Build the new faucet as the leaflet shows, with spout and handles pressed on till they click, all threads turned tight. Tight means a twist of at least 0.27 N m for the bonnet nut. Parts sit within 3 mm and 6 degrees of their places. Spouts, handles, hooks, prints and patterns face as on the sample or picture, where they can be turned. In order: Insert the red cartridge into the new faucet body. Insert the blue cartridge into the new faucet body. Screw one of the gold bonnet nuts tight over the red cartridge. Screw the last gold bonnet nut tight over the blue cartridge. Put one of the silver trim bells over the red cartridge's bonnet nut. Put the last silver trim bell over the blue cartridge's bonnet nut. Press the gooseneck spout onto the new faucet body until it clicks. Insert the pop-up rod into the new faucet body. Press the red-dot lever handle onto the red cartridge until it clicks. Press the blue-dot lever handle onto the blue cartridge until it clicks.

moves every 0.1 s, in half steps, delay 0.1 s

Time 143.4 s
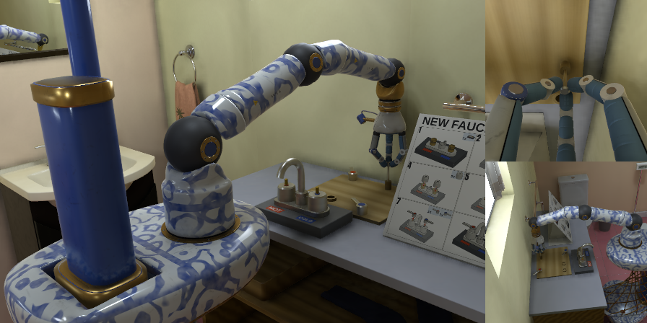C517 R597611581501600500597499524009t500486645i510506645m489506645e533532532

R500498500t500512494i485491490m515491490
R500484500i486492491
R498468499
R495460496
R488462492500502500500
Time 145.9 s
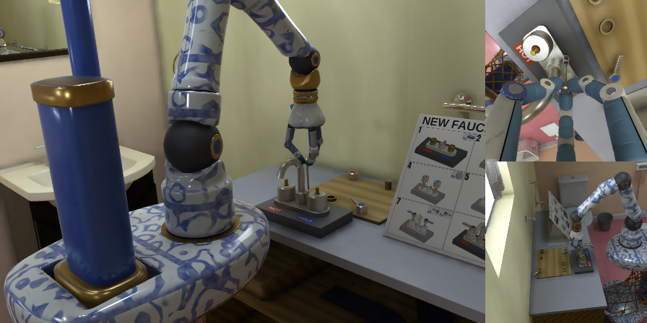C517 R537595549501600499595499470007t500486645i509505644m490505644e489482505

R504502502499500502500
R502504501500500504500
R502504501
R502506501
R500508500
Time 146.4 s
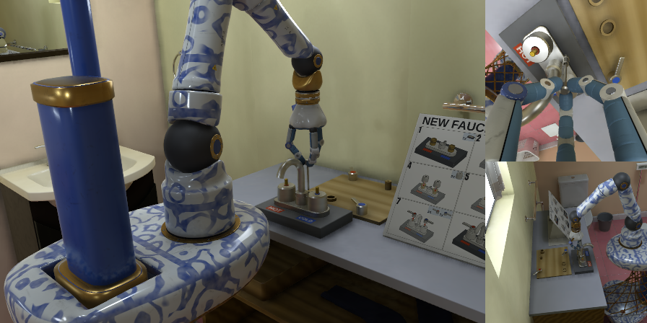C517 R538596549499600499595501470007t500486645i509505644m490505644e491482506

R501510498
R501510498
R500510500
R500510500
R500510500
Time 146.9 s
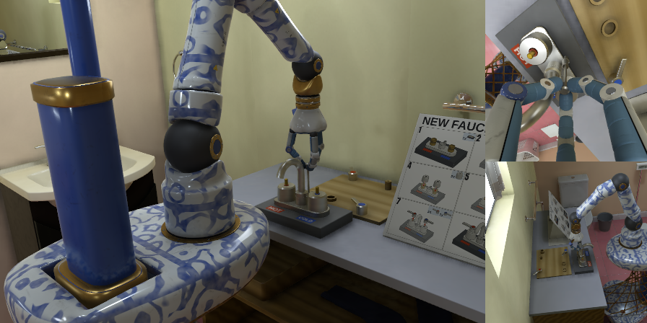C517 R538599549499600499595501470007t500486645i509505644m490505644e492483508

R500510500
R500510500
R500510500
R500510500
R500510500
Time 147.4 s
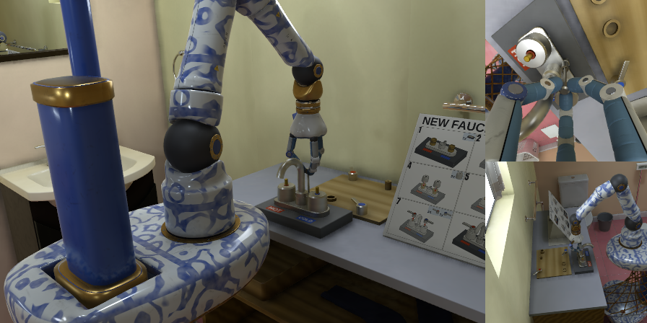C517 R538602549499600499595501470007t500486645i509505644m490505644e493484509

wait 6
Rt500511494i487493492m513491491
hold
Rt500507496i492495495m508494495
Rt500501499i499499499m502499499
Rt500499500i501500500m500501500
Rt500499500i501501500m499501500
Rt500498500i501501500m498501500
Rt500498500i502501500m498501500
Rt500492501i509506501m492505501
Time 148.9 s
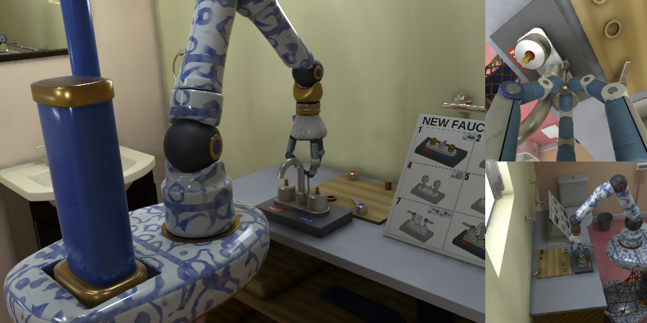C517 R538602549499600499595501470012t500484645i511506645m488507645e493484510

Rt500490501i512507501m489506501
Rt500491501i511506501m490506501
Ri507504501m494504501
Rm497502501
hold
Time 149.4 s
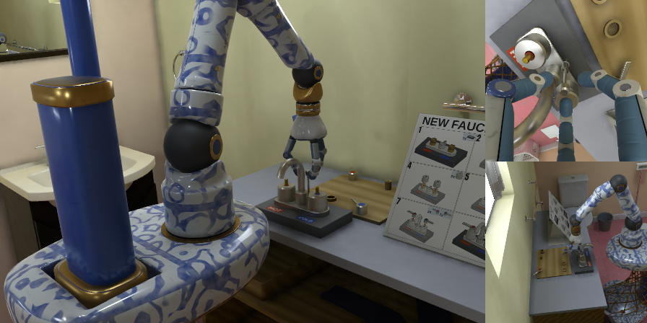C517 R538602549499600499595501470037t500473646i523513646m477513646e493484510

hold
hold
R500490500
R500470500
R498450499
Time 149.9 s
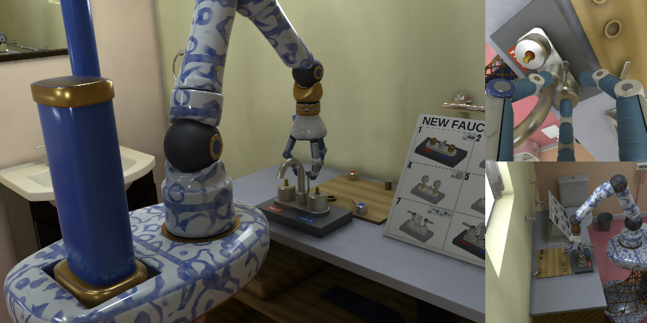C517 R538601549499600499595501470039t500473646i524514646m476514647e492483508

R498436499
R505438504
R512452517
R525478536500500500500
R543508563504500497500
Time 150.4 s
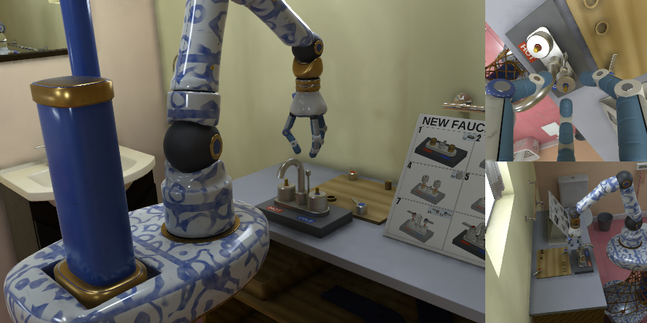C517 R540586553499600500595501470039t500473646i524514646m476514647e490482505

R559530581505500494500
R564542590508500493500
R565548593509500491500
R566554593510500489500
R566558593511500490500
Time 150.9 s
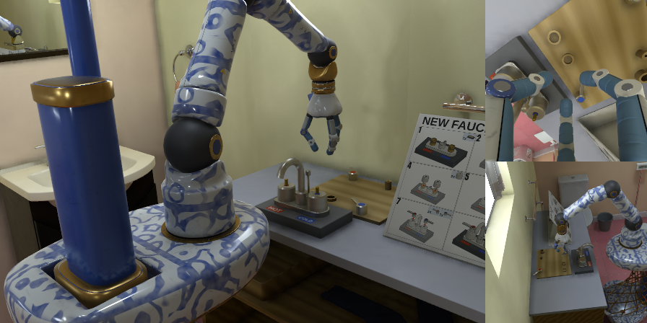C517 R556596574505600504595497470039t500473646i524514646m476514647e502495525

R567558592512498488500
R564560590510498489500
R561562586509500491500
R555558575509500491500
R540548555508500493500
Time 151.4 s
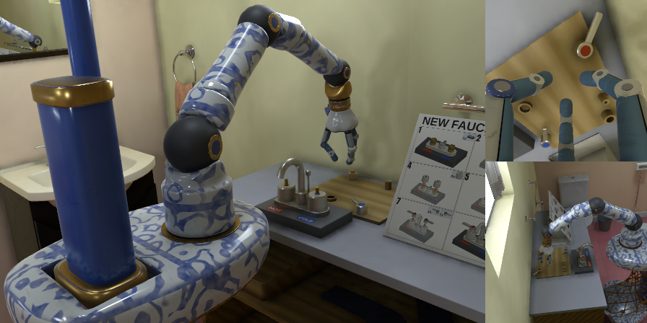C517 R573612599512599511595492471039t500473646i524514646m476514647e513518540

R526534534
R512516517
hold
hold
hold
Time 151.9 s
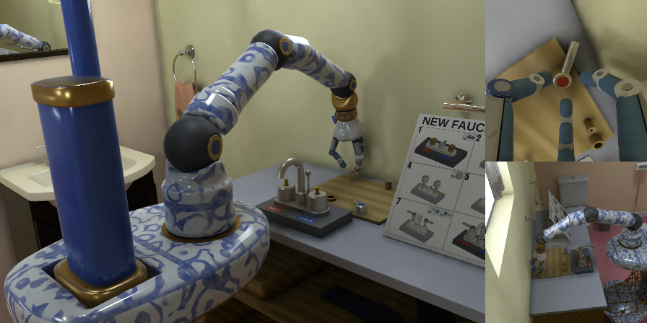C517 R577618605514598514595490470039t500473646i524514646m476514647e516524543

R499510497501498498500i499500500m501499500
R500520496t500504499i494497498m506496498
R499526497t500501500i499500500m501500500
R500528500t500504499i495497499m506497498
R500524500t500499501i502501501m498502501
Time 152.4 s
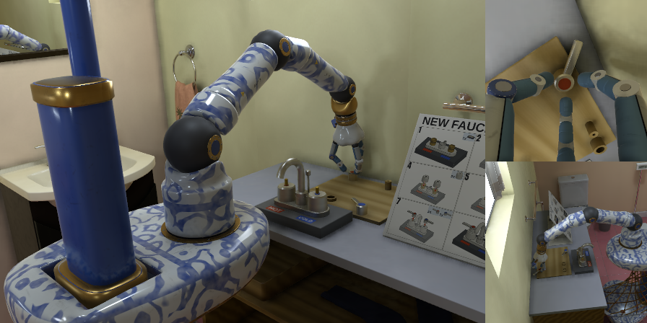C517 R577623605515598514595490471033t500475646i521512645m479512646e516526543

R500518500i502501501
R498510499
hold
R500500500m499500500
hold
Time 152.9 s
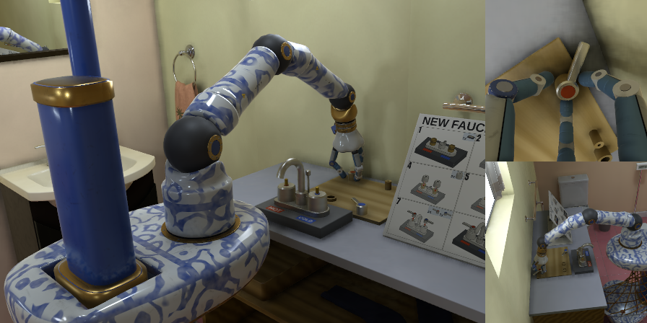C517 R577626605515598514595490471036t500474647i523513646m478513647e517527544

R501500498498498499500t500502500i499499500m501499500
R497498496498494499500t500504498i495497498m505497498
R494498493498490499500t500501500i499499500m501499500
R494500490500482500500
R493500488500474500500
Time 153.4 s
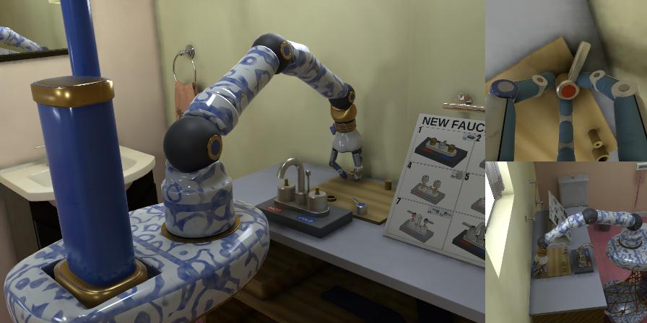C517 R576626603514598515597489479032t500476646i521512646m479512646e517526543

R492498485500466500500
R489498481500460500500
R487500481500458500500
R489500481500456500500
R489498481499456502500
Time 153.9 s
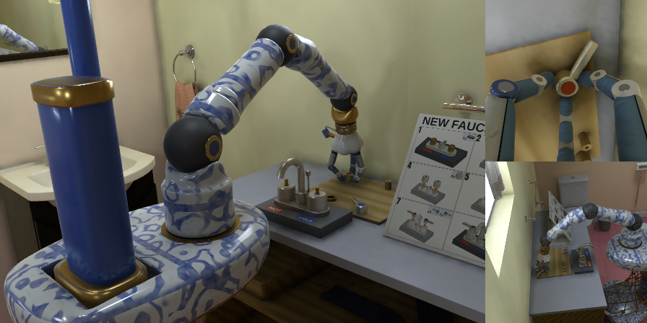C517 R574626599509598518599489512033t500475647i522512647m479512646e521520536

R489498481499458502500
R490500484500464500500
R493500488500470500500
R494500490500478500500
R494500493500484500500i499500500
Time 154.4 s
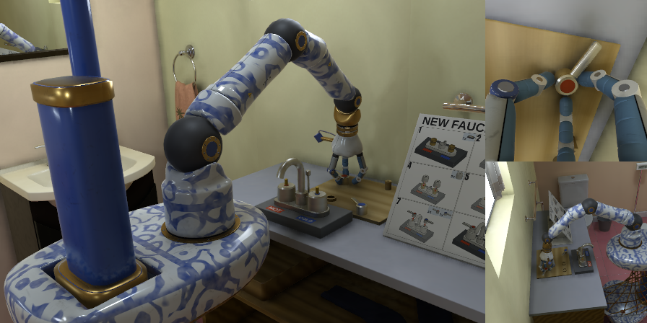C517 R571626595502598520589489545033t500475647i522513647m479512646e525518531

R497498496500492500500
Ri499499500
R500500500
hold
R500500500497502501500t500497500i503501500m497502500
R499498502493510501500i503502500
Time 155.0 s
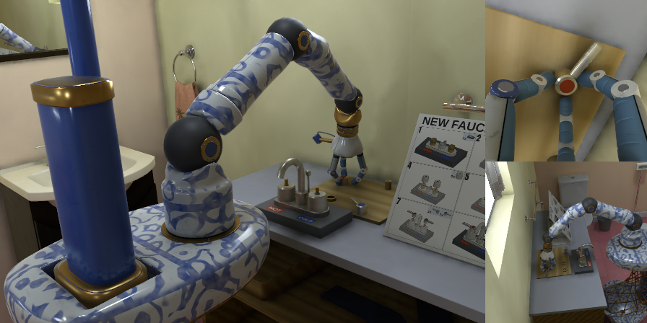C517 R570626595501598520587489549034t500475647i521512647m478512646e525518531

R496498505488518501500
R493498506485524499500
R493500506482528500500
R496502505480528500500
R496500505478526496500
